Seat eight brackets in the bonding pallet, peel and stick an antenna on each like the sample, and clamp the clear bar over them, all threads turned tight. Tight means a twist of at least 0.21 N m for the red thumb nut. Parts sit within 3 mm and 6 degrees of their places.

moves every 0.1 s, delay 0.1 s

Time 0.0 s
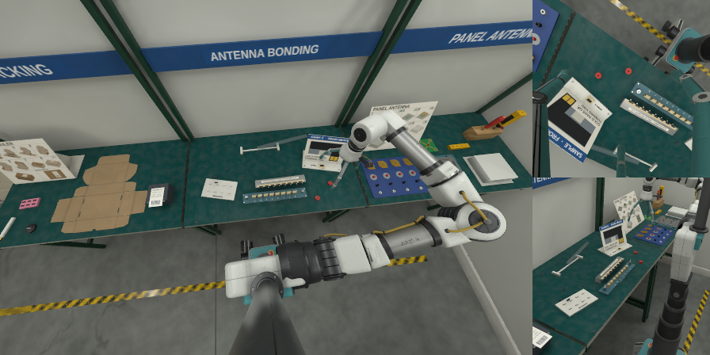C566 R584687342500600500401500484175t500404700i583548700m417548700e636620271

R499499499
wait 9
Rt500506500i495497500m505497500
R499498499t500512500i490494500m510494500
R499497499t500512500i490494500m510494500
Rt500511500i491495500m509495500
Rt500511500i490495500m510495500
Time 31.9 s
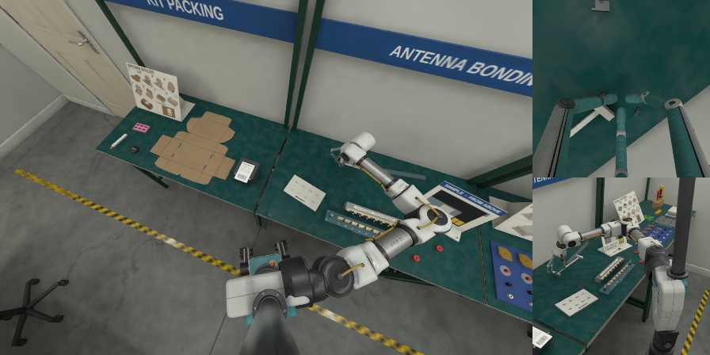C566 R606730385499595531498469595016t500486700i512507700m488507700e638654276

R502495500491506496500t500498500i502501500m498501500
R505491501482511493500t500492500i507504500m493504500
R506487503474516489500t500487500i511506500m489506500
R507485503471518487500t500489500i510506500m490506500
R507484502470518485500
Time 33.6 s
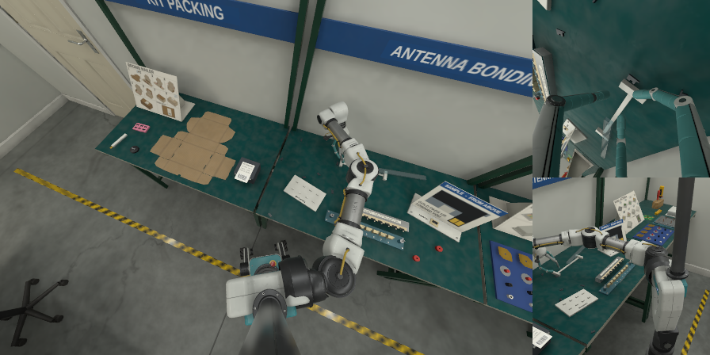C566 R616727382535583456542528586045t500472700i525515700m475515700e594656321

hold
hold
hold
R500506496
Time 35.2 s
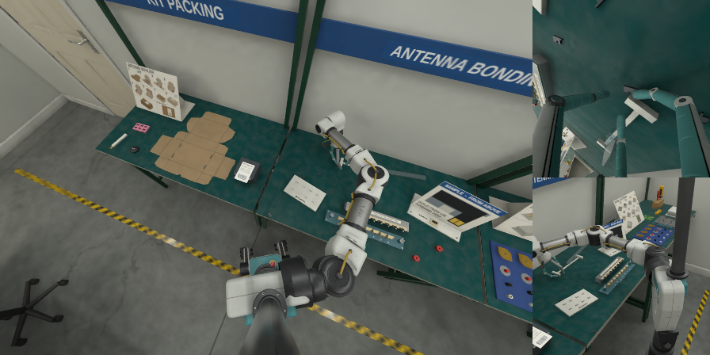C566 R614734375535583456542528586045t500472700i525515700m475515700e603657316

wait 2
R499499498
R499499496
R497499491
R494498486e508494495
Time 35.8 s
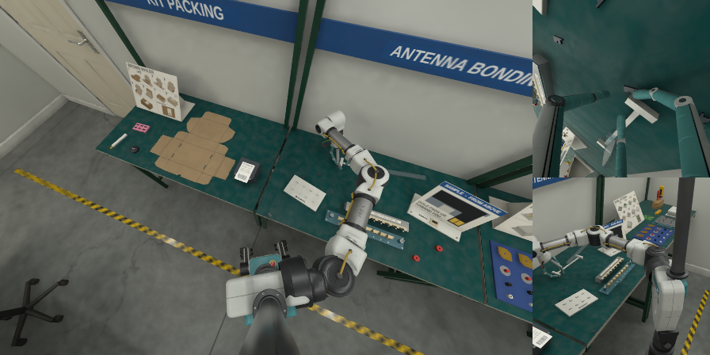C566 R614734375535583456542528586045t500472700i525515700m475515700e603657316

R492498483e510489493
R491498482e510489493
R493499486
hold
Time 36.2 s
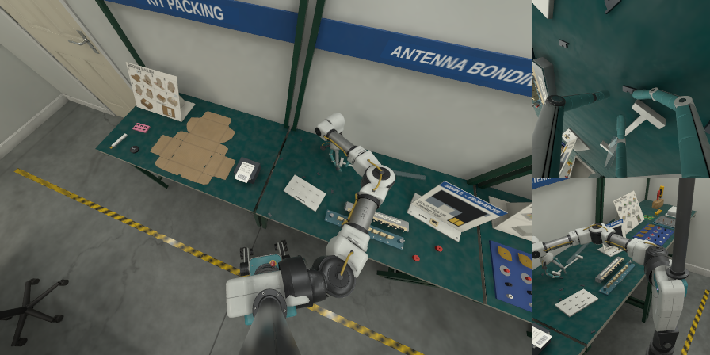C566 R612734371535583457542527587045t500472700i525515700m475515700e607654314

R498499495
hold
hold
hold
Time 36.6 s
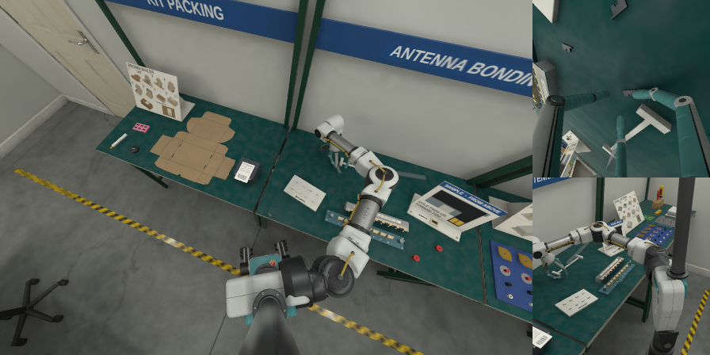C566 R611735369535583456542528586045t500472700i525515700m475515700e608653313

R500491500e496494503
R501485501e495488503
R501484501e495488503
hold
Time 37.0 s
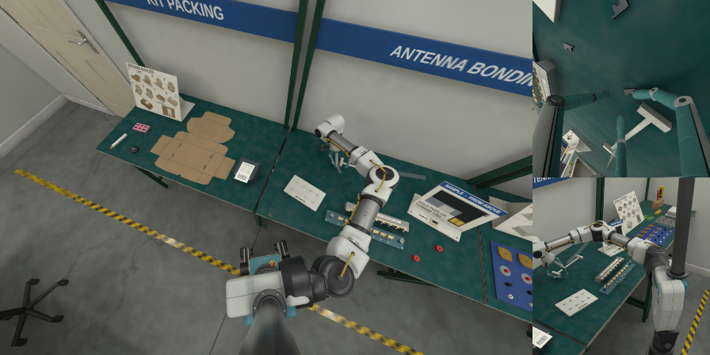C566 R611733369535583456542528586045t500472700i525515700m475515700e608651313

hold
R499498499
hold
hold
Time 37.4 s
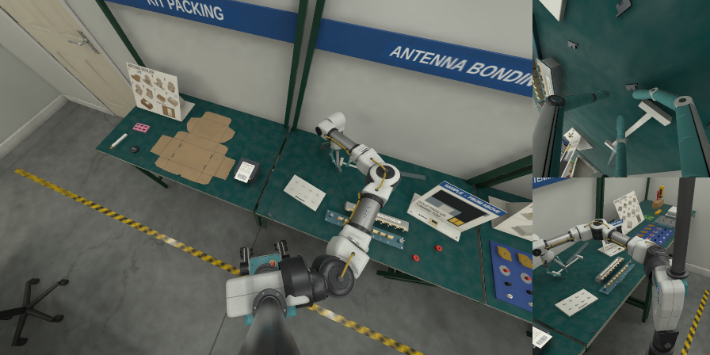C566 R612731370535583456542528586045t500472700i525515700m475515700e607650313

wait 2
R499491498504505499500t500507500i495497500m505497500
R499484497509510499500t500513500i490494500m510494500
R500482496515519498500t500513500i489494500m511494500
R500486495520526498500t500506500i495497500m505497500
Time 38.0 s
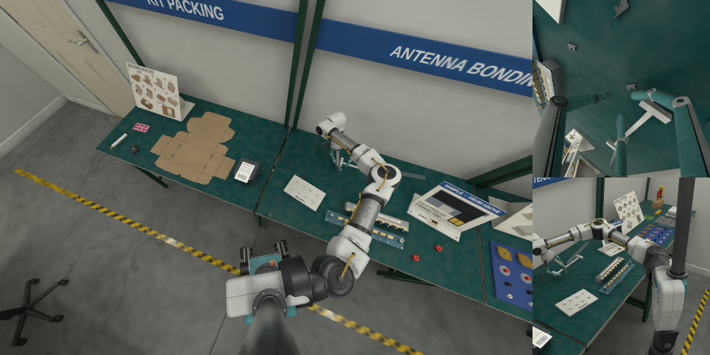C566 R612730370534584458545525586032t500479700i520512700m480512700e609649312

R499491495522531498500t500502499
R499494495523534499500i498498500m503498500
R499494495523535500500e530496469
R499495495522536501500
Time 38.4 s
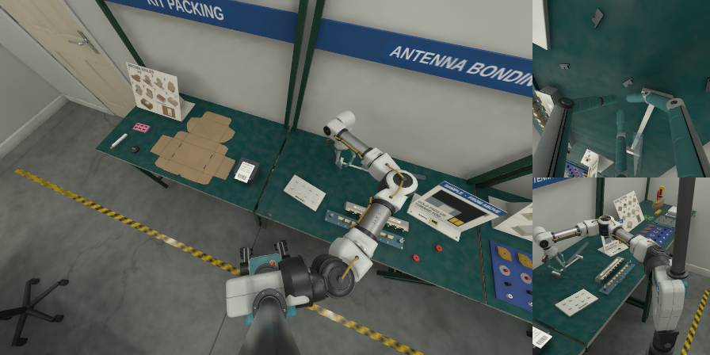C566 R611727370525592468569506572019t500486699i514508700m486508700e618647304

R499496495521536503500
R499496495520537504500
R500497495518537506500
R500498495517537507500
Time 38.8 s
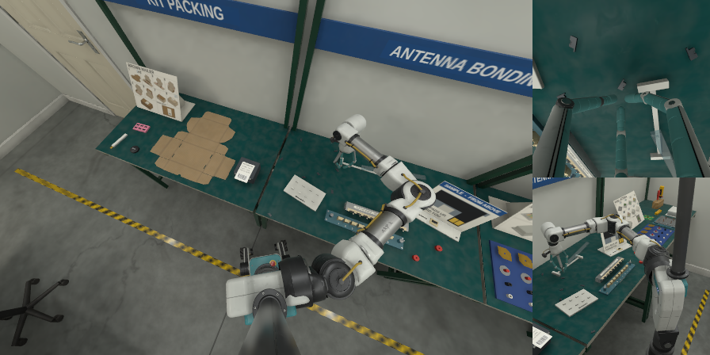C566 R610726370514598483591494540015t500486699i512507700m488507700e627646293

R499503495514533507500
R499507496511528507500
R499507497507518505500
R499504498504510503500
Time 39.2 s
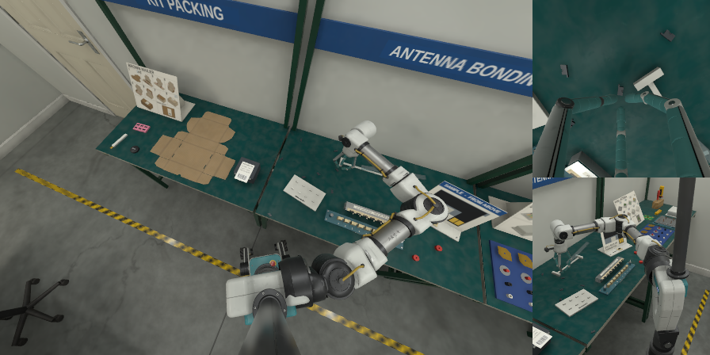C566 R609727370503600497600497503015t500486699i512507700m488507700e634648283

hold
hold
hold
hold
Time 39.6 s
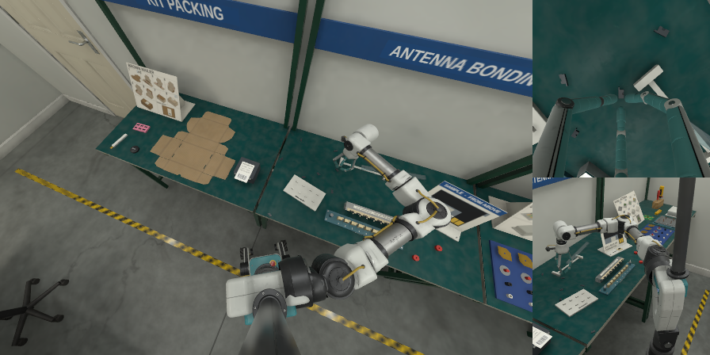C566 R609729370500600500600500494015t500486699i512507700m488507700e635649281

R499508498
R499516498
R500522498
R500521499
R499517499
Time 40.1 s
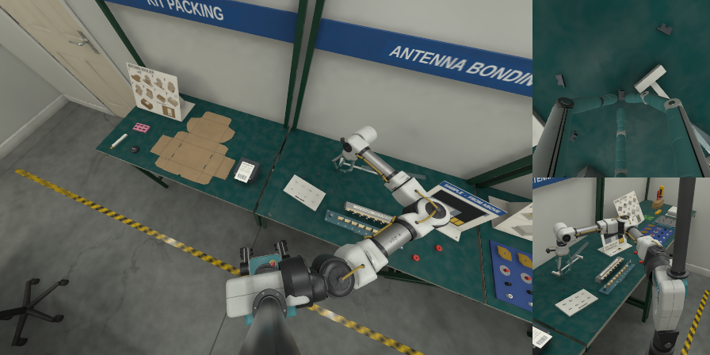C566 R609733370500600500600500495015t500486699i512507700m488507700e635650281

R499512499
hold
hold
hold
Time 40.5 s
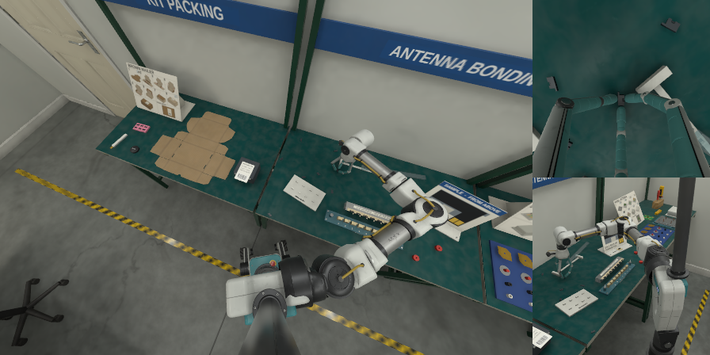C566 R609738370500600500600500495015t500486699i512507700m488507700e635651281

Rt500502500i497499500m503498500
Rt500504500i495498500m504497500
Rm504498500
Rt500501500i499499499m501500499
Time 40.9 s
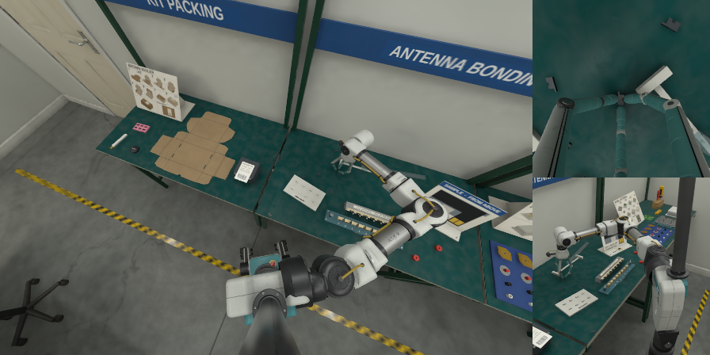C566 R609738370500600500600500495010t500488699i510506700m491505700e635652281

Rt500502499i497498498m504498498
Ri496498499m504498499
hold
hold
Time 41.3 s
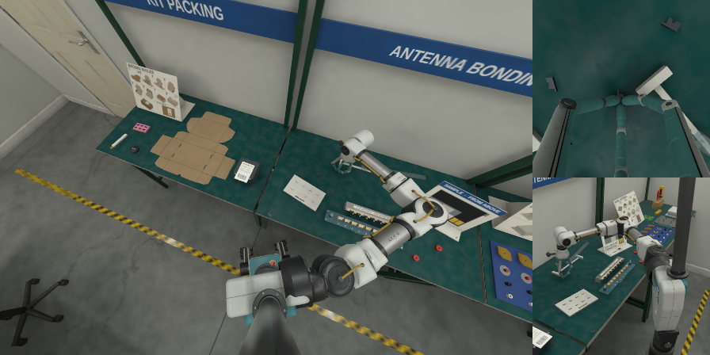C566 R609738370500600500600500495003t500490698i506504698m494503698e635652281

hold
R499498499
R499496498
R499492498
R499488498
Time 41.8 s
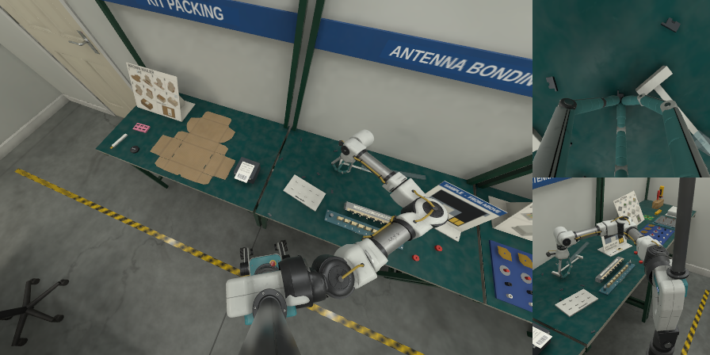C566 R609738370500600500600500495003t500490698i506504699m495503699e635651281

R499483499
R499481499
R499484499
hold
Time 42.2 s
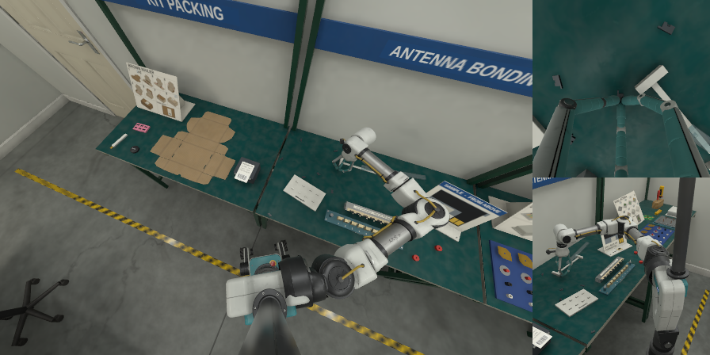C566 R609733370500600500600500495003t500490698i506504699m495503699e635651281

hold
R499497499
hold
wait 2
R504496488500487500500
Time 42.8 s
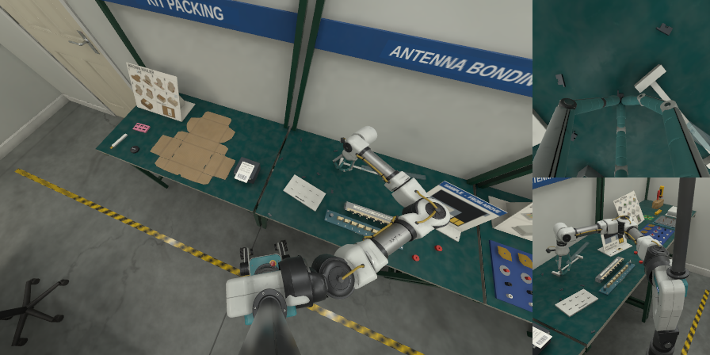C566 R609732369500600500600500495003t500490698i506504699m495503699e636650281

R510494477500475500500
R515491467500464500500
R517491462500459500500
R517491461500456500500
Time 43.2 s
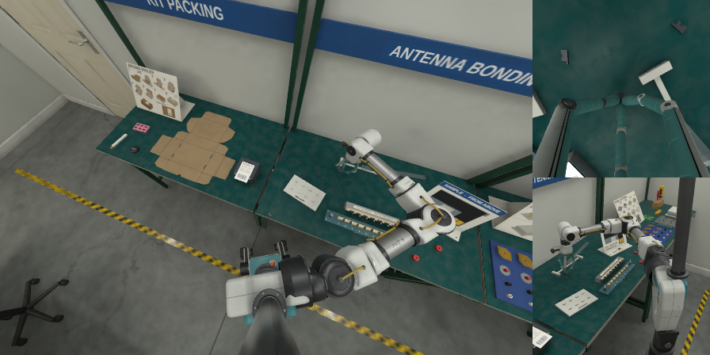C566 R612730363500600500598500520003t500490698i506504699m495503699e638651276

R517491461500455500500
R517491461500455500500
R517491461500455500500
R517492461500455500500
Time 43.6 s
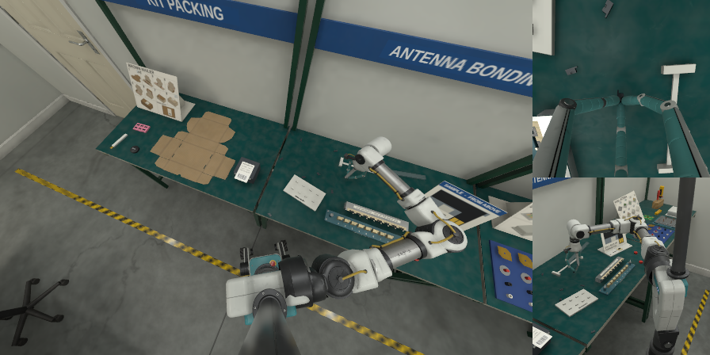C566 R618728352500600501578500563003t500490698i506504699m495503699e643652263

R517493460499455499500e507507462
R517494460499455499500
R517495461499455499500
R517496461500455500500
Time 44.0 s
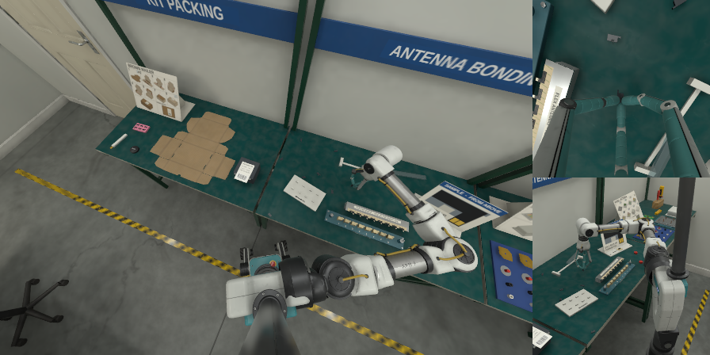C566 R623725339500600500539499592003t500490698i506504699m495503699e646653250

R517497460500455500500
R518497460500455500500
R518498461499456500500
R517498461499456500500
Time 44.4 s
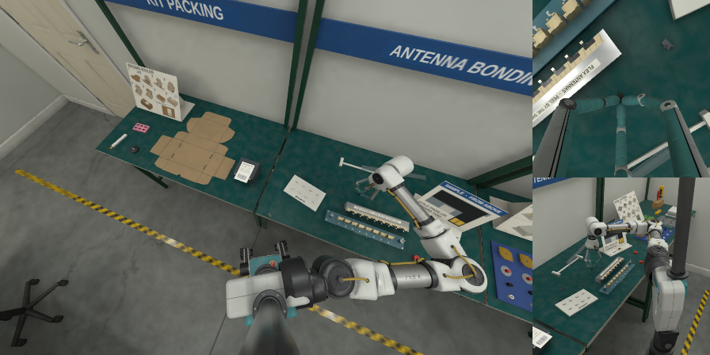C566 R629725327500600501492499600003t500490698i506504699m495503699e647655237

R517498462499455500500
R517499461500455500500e496523461
R517499461500455500500e494526460
R517499461500455500500
